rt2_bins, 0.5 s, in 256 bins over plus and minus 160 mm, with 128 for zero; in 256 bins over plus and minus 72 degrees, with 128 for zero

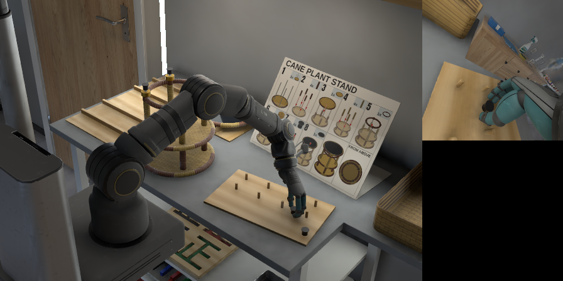R 503 -192 24, 0 0 -100, -50 -87 0, 30, tips 13 18 105, 18 61 106, 3 61 106. Base. Camera -543 -833 1005, 62 57 -53, 68 -74 1

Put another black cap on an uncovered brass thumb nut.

0 128 128 128 128 128 128 199 128 133 128 128 122 128 128 123 128 128 128 128
